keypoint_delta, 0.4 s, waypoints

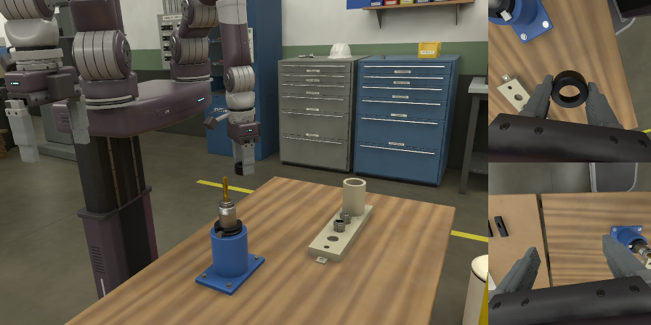R -316 164 609, 0 100 1, 39 -1 92, 94. L -16 334 941, 0 100 1, -37 -1 93, 49. Base. Camera 538, -2 32 95, 100 5 0

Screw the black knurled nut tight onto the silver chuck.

R500500500 L462432356483501475516500521 B500500500
